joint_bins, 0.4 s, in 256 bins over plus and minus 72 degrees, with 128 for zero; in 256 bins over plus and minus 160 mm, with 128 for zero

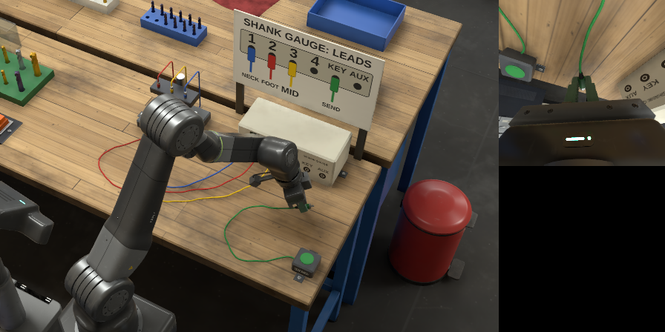R joints 18 40 88 -20 38 51, 562 -281 77, 19 -28 -94, 83 56 0, 12. Torso joints 449. Base. Camera -574 -675 1629, 58 28 -76, 47 -88 3

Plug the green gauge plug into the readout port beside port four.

123 131 121 140 127 94 1 128 128 128 128
